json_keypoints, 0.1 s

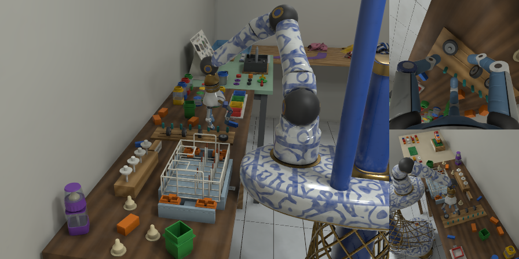R 372 -299 89, -12 -11 -99, 97 19 -14, 60, tips 0 -38 146, 33 19 146, -33 19 146. Base. Camera 122 1087 686, 22 -89 -41, -97 -24 -1
{"arm": {"points": [386.7, -285.4, 207.3, 333.6, -306.4, 94.4, 411.2, -291.5, 83.4], "thumb": [0.0, -37.9, 146.4], "index": [32.8, 18.9, 146.1], "middle": [-32.7, 19.0, 146.5]}, "base": [0.0, 0.0, 0.000]}

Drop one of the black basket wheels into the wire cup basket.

{"arm": {"points": [413.2, -262.8, 190.9, 332.2, -307.1, 104.4, 399.0, -284.0, 67.0], "thumb": [0.0, -38.0, 146.4], "index": [33.1, 19.1, 146.0], "middle": [-33.1, 19.0, 146.0]}, "base": [-0.1, -0.1, 0.000]}
